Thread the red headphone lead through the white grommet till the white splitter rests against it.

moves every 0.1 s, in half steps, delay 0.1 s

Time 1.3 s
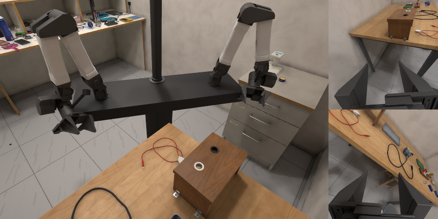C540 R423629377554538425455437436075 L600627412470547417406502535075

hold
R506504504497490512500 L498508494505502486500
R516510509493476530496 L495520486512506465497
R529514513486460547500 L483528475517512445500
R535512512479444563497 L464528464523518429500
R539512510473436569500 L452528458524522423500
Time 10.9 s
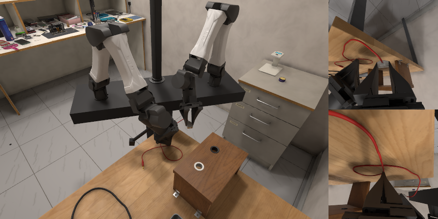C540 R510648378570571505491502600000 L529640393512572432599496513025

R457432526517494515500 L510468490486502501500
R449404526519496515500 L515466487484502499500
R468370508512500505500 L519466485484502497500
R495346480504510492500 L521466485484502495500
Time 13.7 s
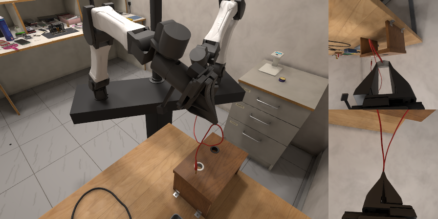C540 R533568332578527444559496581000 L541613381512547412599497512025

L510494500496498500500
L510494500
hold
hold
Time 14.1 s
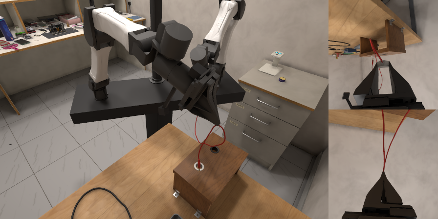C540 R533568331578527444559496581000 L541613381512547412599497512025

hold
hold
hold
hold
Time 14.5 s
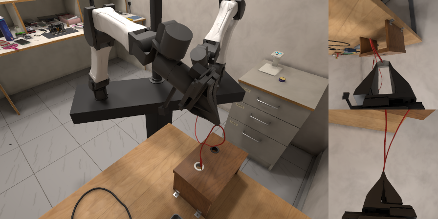C540 R533568331578527444559496581000 L541613381512547412599497512025

hold
hold
hold
hold
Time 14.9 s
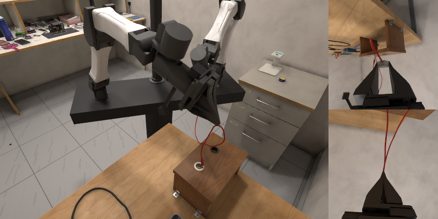C540 R533568331578527444559496581000 L541613381512547412599497512025

hold
hold
hold
hold
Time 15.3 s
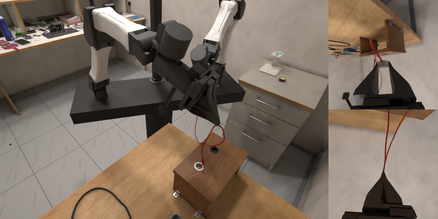C540 R533568331578527444559496581000 L541613381512547412599497512025

hold
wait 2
R488508505502498504500
R477502515
R471500521
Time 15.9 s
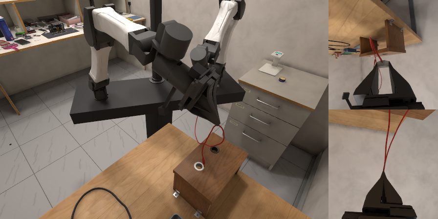C540 R533568331578527444559496581000 L541613381512547412599497512025

R465498526
R467482522
R471464517
hold
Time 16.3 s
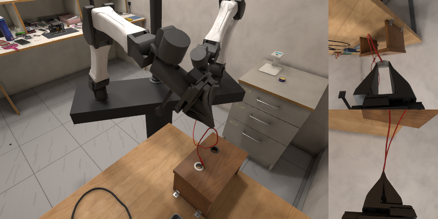C540 R531570333578530445559495581000 L541613381512547412599497512025

hold
hold
hold
hold
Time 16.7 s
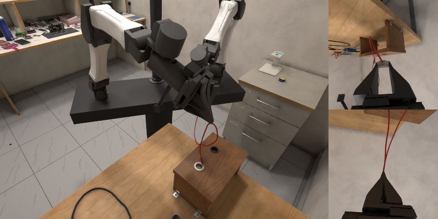C540 R530568334578529445559496581000 L541613381512547412599497512025

hold
hold
hold
hold
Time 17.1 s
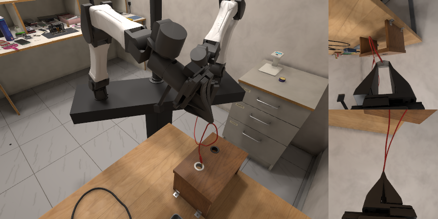C540 R530568334578529445559496581000 L541613381512547412599497512025

hold
hold
hold
R484490509
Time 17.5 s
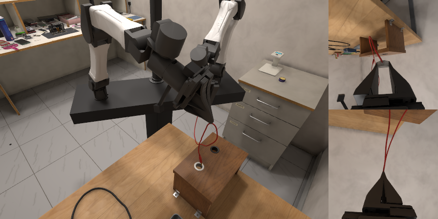C540 R530568334578529445559496581000 L541613381512547412599497512025

R482488507
R480488505
R480484501498498498500
R482482497494498496500
R488482495492498494500
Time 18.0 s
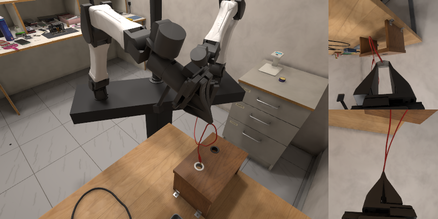C540 R529568333578529445559496581000 L541613381512547412599497512025

R492484496490498492500
R496484494
R502500492
R505518488492498494500
